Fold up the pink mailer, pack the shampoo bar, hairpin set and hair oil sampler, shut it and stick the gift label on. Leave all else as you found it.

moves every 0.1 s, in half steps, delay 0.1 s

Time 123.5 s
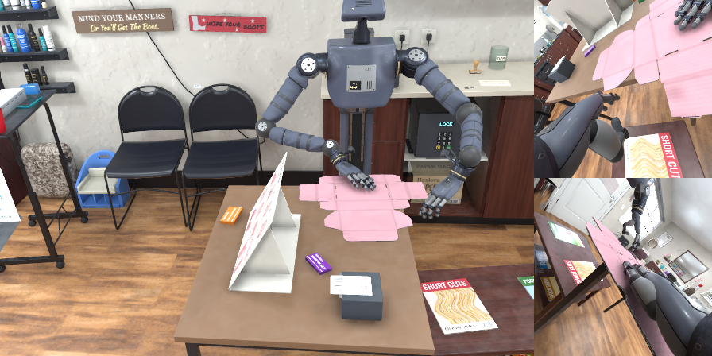C530 R575771680511590458556459428029t555604573i526644596m505653602r482645597l461620588e484724752 L641758621505600502591495541066t523455580i525373613m504375614r485385610l467399595e688700701

R497514486464502504500e522530544 Li501491492m500495499r499495500l499496500
R497514486464502504500e529532547 L500500500i501492493m500495499r499495499l499496499
R497512486466500505500t501499502 Li501494494m500495499r500495499l499495499
R497510486468500505500 Li501494493m500495499r500495499l499495499
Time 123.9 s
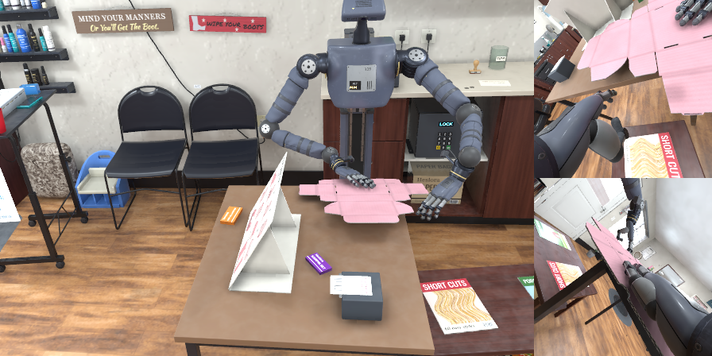C530 R575773677510576436556443440029t555604573i527644596m505653602r482645597l461621588e489730762 L641758621505600502591495541075t523455580i526363604m504368614r484378609l466394594e688700701

R497510490480502504500t499499502 Li500495494m500495498r500495499l499496499
R497506494492502503500t500499502 Li500496495m500495498r500495499l498495498
R498504496t501498502i501499502 Lm500495498r500495498l498495497
Lm500496498r500495498l499495497
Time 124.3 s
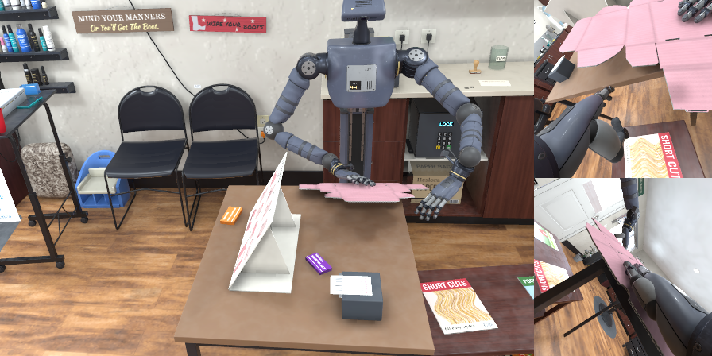C530 R575773675509568427557436448029t555605574i526644596m505653602r482645597l461621588e492732765 L641758621505600502591495541081t523455580i527357598m504361611r484371608l464387592e688700701

Ri501498502 L496502500m500496498r499495498l499496497
Rt501499502i501497504 L468504501498500504500m500496498r499496498l499496498
Rt500499502 L434508502497500508500m500496498r499496498l499497498
Rt501499502i501498502 L420512504495500511500m500496498r500495497l499497497
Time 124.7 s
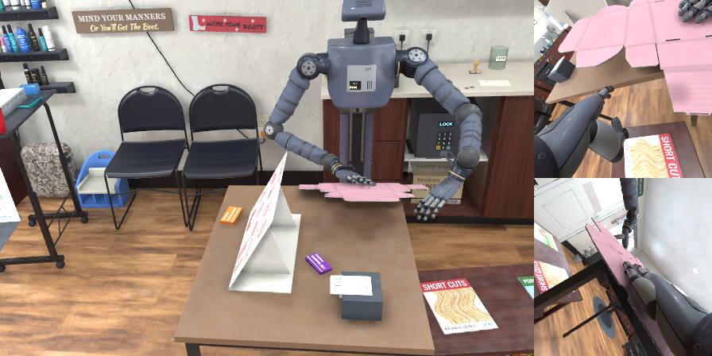C530 R575773675509568427556436448029t555604574i527644597m505653602r482645597l461621588e492732765 L636758621502600501591497541084t523455580i527357597m504356609r483365605l462381589e686702701

Rt502498502i500496503 L418512504495500513500m500496497l499497497e478516496
Ri500497503 L430506503497500508500m500496497r500496497l499497497
Ri501499501l500499501 L446502503498500504500m500496496r500496497
Ri501499501l499502497 L470502501m500496497r499496496
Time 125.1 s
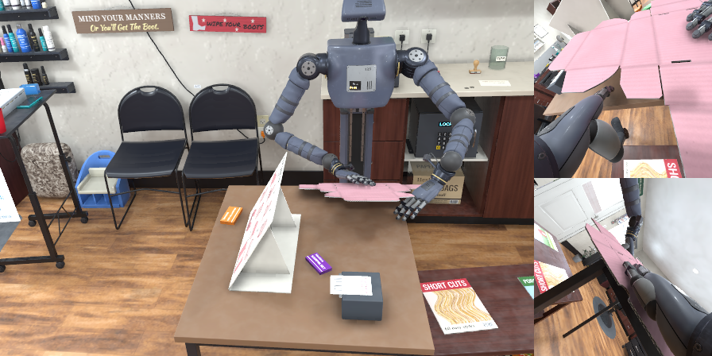C530 R575773675509568427556436448029t555604574i527643597m505653602r482645597l461621588e492732765 L620760622496600498591505541086t523455580i527357597m504350605r483360601l461377585e681705699

Rt503498502 L490502501m500497497r499497497
hold
Rm499500500 Lr500499499
Rt503498502i500498502
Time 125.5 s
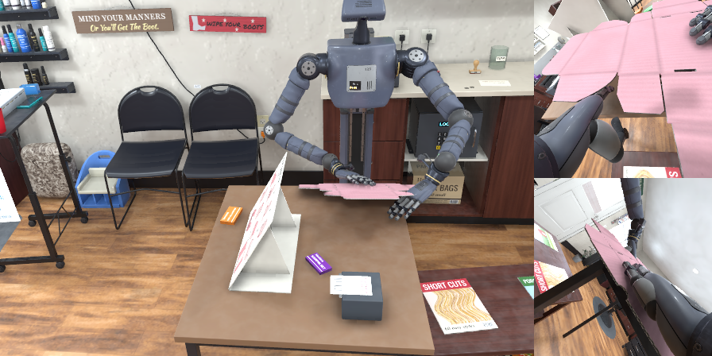C530 R575773675509568427556436448029t555604575i527644596m505653602r482645597l460621588e492732765 L617760623495600498591505541088t523455580i527357597m504347602r482356598l461377585e680705699

Rl500502497
R496504500508502503500t504497501i500498503
R496500504522502502500t502498502i500497503
R497498508534500501500t503498501i500498503
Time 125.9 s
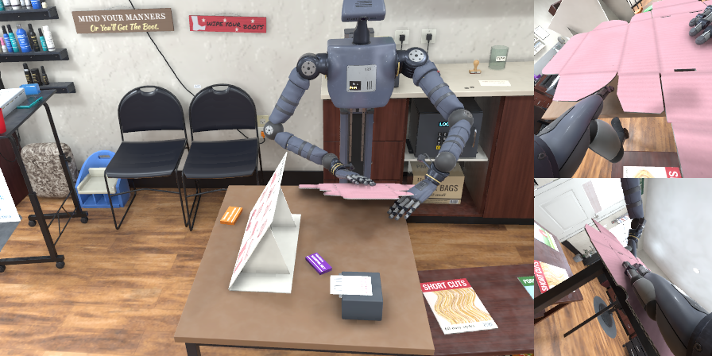C530 R575773676509571430556438445030t556603575i527644596m504654601r482645597l461620588e491731764 L617760623495600498591505541088t523455580i527357597m504347602r482355597l461377585e680705699

R499498510538500500500
R499498510538502500500t500500499
R497500510536500500500t498502499 Li500499499
R497502508536500502500m501497504
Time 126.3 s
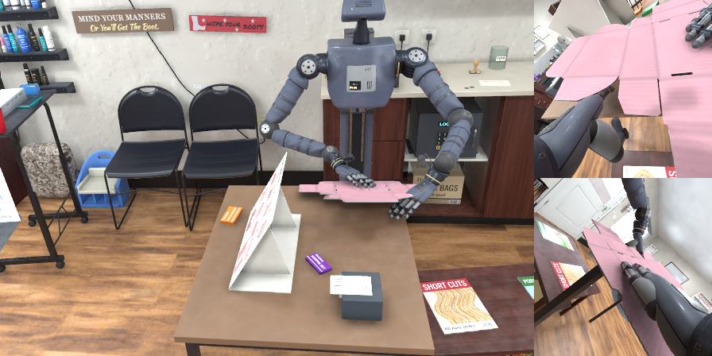C530 R575772679511586450555452432033t558602575i527645595m503656599r482646596l461620588e485726756 L617760623495600498591505541088t523455580i527357597m504347602r482355597l461377585e680705699

R497504508538502502500 Li501499499
R497504508540500502500m502495506l499502496
R497506508541500504500l499502496 Li501500500
R499510506537500504500m502494507l499502496 Li500501501
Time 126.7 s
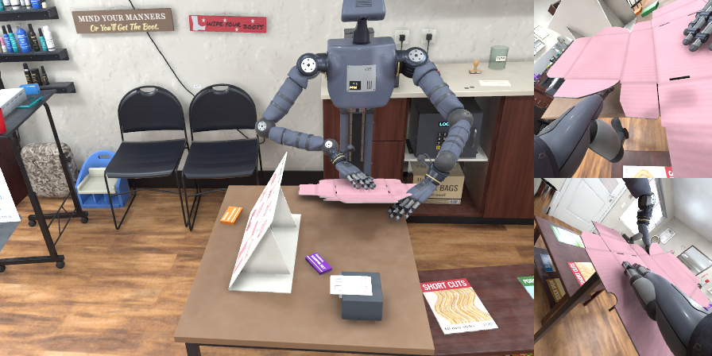C530 R575770682514594470555467423032t556604575i527645595m504657597r482647594l461621588e482720747 L617760623495600498591505541088t523455580i527356596m504347602r482355597l461377585e680705699

Ri500496504m502493508l499502496 Li500501502
R496516504m502493509r501497504l499502496 Li499501501
Ri500495505m502492509l499502495 Li499500499
Ri500494507m502491510r501497505l499502495 Li500497496
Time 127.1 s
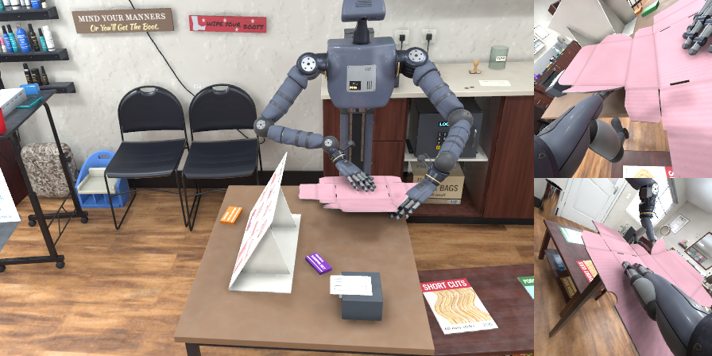C530 R575769683514596478554474420032t556604575i527645595m504657597r482647594l460622587e482719745 L617760623495600498591505542087t523455580i526358599m504347602r482355597l461377585e680705699

Rr501496506l500500499 L499490506i501496494
Ri500494507m503490511r501495506l500499500 L500472520i502495493
Ri500494507r501496505 L501452530500504500500i503495493
Ri500494506m503490511r501496505l500502497 L501436532498512500500i504495494
